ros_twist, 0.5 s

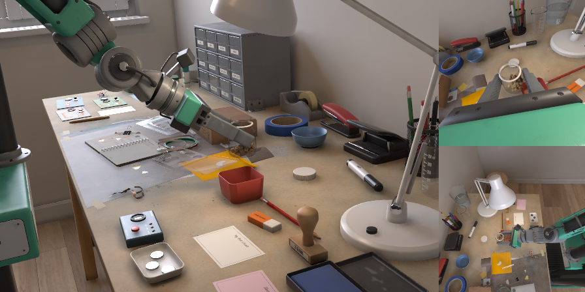R 34 576 106, 12 81 -57, 99 -15 0, 52. Camera 866 204 403, -88 34 -33, 39 92 -7

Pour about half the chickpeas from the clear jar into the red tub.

finished: true
